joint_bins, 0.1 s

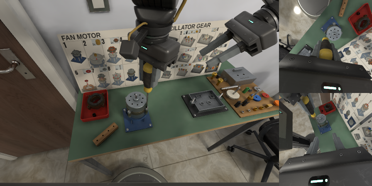R joints 120 59 -85 119 -58 43 88, 426 -200 316, 0 71 -71, 100 0 0, 46. L joints 136 -1 -94 104 -71 43 156, 372 -27 278, 0 0 -100, 70 71 0, 29. Torso joints 618. Base. Head 0 50. Camera 126 0 510, 64 0 -77, 0 -100 0

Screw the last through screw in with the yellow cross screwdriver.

128 128 128 128 128 128 128 106 132 128 123 129 135 130 86 0 128 128 128 128 128 128
